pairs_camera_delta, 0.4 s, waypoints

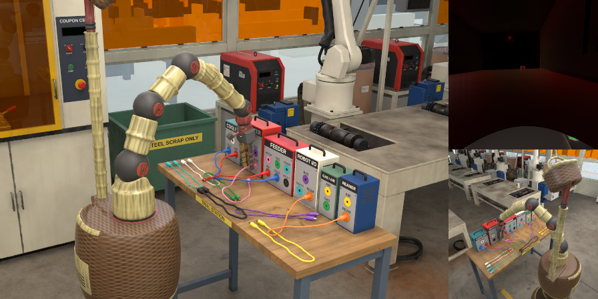R 115 69 2480, 13 91 40, 52 29 -81, 29. Base. Camera 958, 1 -94 -34

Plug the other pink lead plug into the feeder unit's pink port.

position x=-3 y=-9 z=-6 rotation rx=+0.0 ry=-0.5 rz=+0.1 grip=+1 | base forward=+0 left=+0 turn_left=+0.0
